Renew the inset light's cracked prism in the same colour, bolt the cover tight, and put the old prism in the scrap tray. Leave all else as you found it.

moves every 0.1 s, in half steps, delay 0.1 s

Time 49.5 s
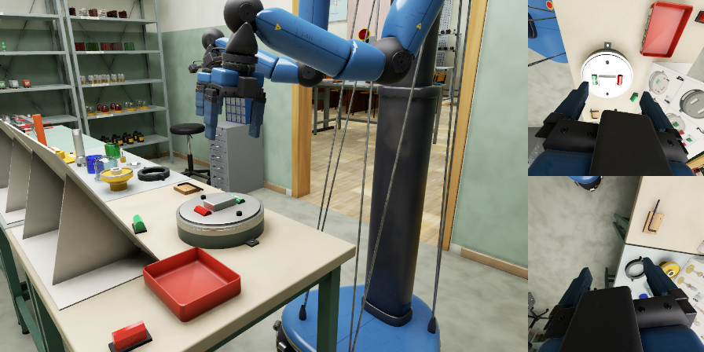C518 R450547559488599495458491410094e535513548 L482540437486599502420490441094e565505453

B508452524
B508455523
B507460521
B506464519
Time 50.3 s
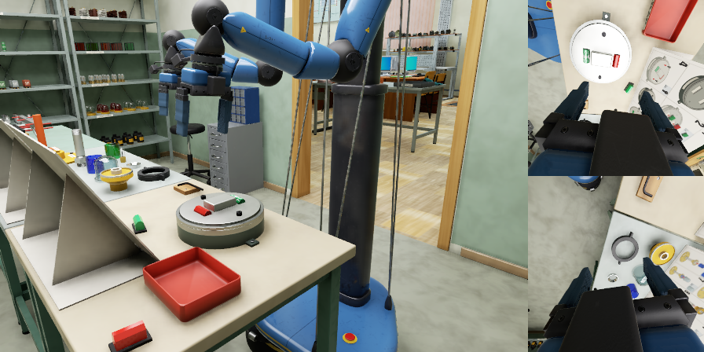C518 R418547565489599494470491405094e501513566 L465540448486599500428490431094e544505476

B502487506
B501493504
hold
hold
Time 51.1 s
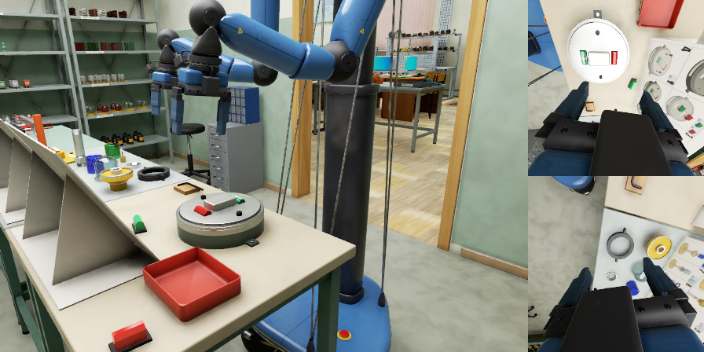C518 R416546559487599492453487413081e500513567 L464541450485599500411486457088e543505479

R508492446486558499500 L502504512484590501460
R510492442484560501500 L502504510484592501460
R510492440484560499500 L502506510484594501470
R510492440482560499500 L502506510484594501500
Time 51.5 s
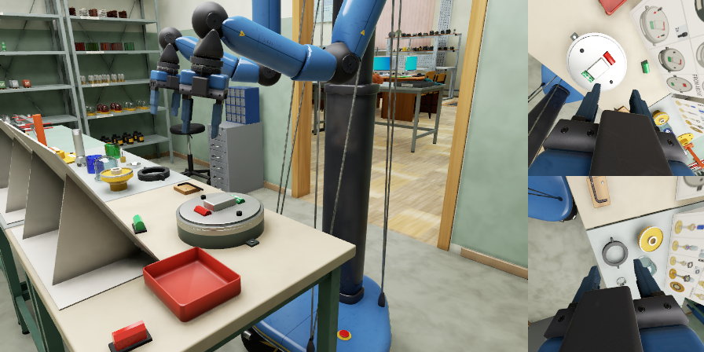C518 R418545548483598489423480439062e502513568 L464542452484599499403484518054e545506480

R510492442482562497500 L502504510482594501500
R510492442480560497500 L502504512482592501500
R508492442480560497500 L500504512482592501500
R510492442480560495500 L500504510480594499500
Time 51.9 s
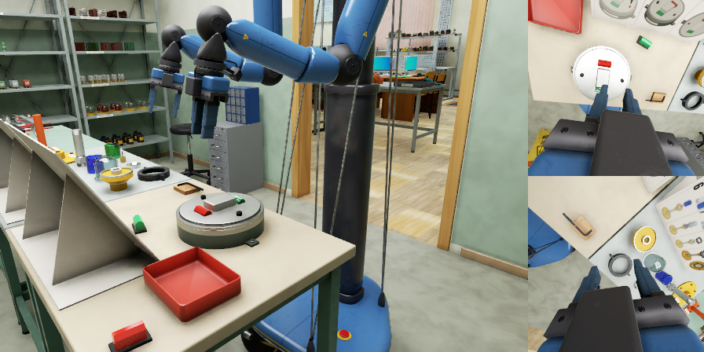C518 R420543535478596485404476483062e504513569 L464543454481598498440490579030e547507482

R510492440478560495500 L502506510480594499500
R510492440476560495500 L502506512480594499500
R510492442476558493500 L502504512480592499500
R508492444476556493500 L502504510478592499500
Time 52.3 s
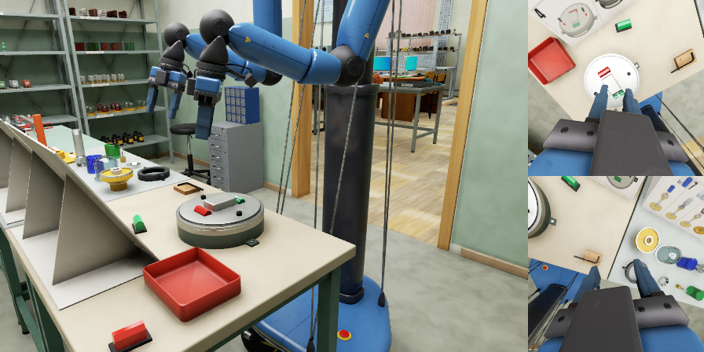C518 R422541522474594480407481531062e504513570 L464544457480598497507505600030e549508483

R508494446478554493500 L502504510478592499500
R508494450480548493500 L502504512478592499500
R506494462482538493500 L502504512478592499500
R505496474486526495500 L502506510478594499500
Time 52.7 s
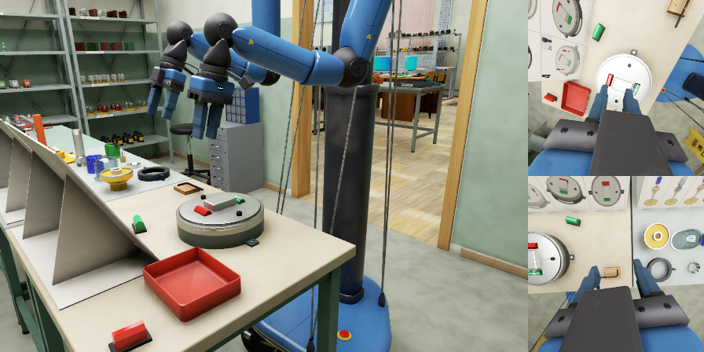C518 R424540511470593477426492566062e502513569 L464545459478597495570519569030e551509485

R503498486494512498500 L502506510476592497500
R502498496498504500500 L502504512474592497500
L500504512476592497500
L500504512476592497500
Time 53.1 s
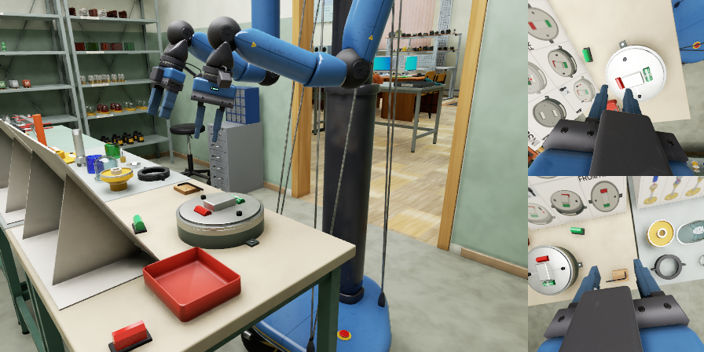C518 R424540508469592476432496573062e501513569 L464547462476597494597524493030e553509486

L502504510476588497500
L502504508478580497500
L502504508482564499500
L502502506486546499500
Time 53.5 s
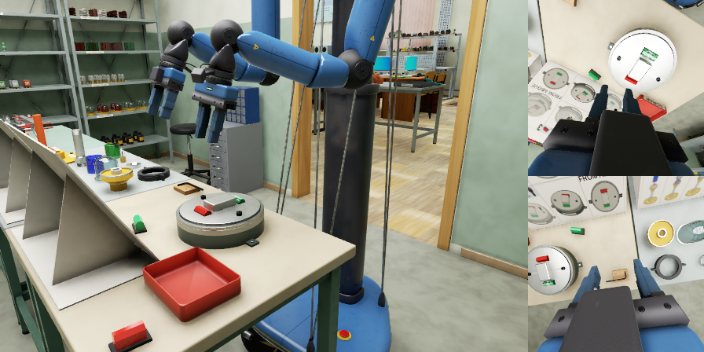C518 R424540508469592476432496573062e501513569 L465548464474596493575516436030e555510487

L502500502492524500500
L500500502498508500500
hold
hold
